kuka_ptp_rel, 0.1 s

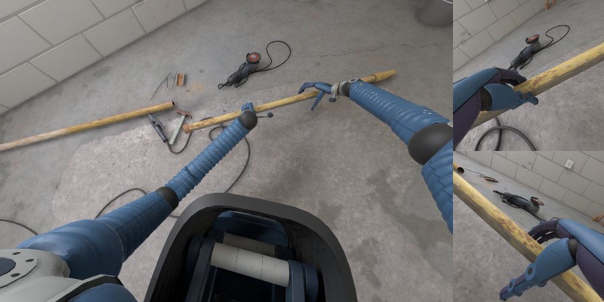R joints 87 24 -88 33 -29 43 108, 966 -225 98, -11 41 -90, 74 64 20, 112, tips 15 -22 141, 23 105 142, 6 105 142, -10 106 137. L joints 42 14 -35 97 -13 -67 74, 774 60 152, 20 -25 -95, -88 -47 -6, 23, tips 20 -55 142, 23 -98 142, 6 -88 143, -12 -85 137. Torso joints 12. Camera 282 19 958, 31 18 -93, 21 -97 -12

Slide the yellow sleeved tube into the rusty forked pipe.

R: PTP_REL {A1 -0.45, A2 -1.44, A3 0.47, A4 -2.52, A5 0.29, A6 0.84, A7 -1.11}
R: GRIP(111.9)
L: GRIP(8.3)
